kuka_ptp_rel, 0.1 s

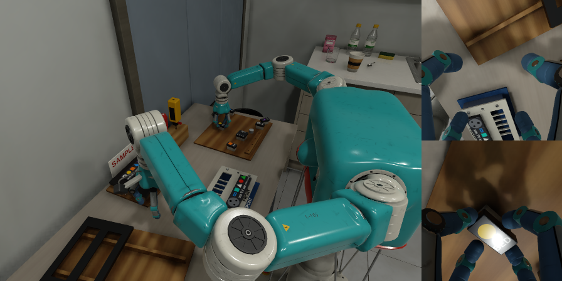R joints 62 73 -67 88 -91 78 57, 490 -428 41, 0 0 -100, -87 49 0, 41, tips 0 -27 123, 22 0 122, 0 28 123, -20 0 122. L joints 90 59 -63 84 -81 103 61, 518 275 246, 0 0 -100, 96 26 0, 76, tips 0 45 123, 44 0 123, 0 -45 123, -44 0 123. Torso joints 401. Base. Camera 291 684 757, 18 -79 -59, -98 -22 0

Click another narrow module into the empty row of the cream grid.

R: PTP_REL {A1 0.92, A2 0.16, A3 0.31, A4 1.59, A5 0.23, A6 1.10, A7 1.67}
R: GRIP(26.5)
R: SET_thumb({thumb_x 0.0, thumb_y 1.0, thumb_z -0.6})
L: GRIP(76.5)
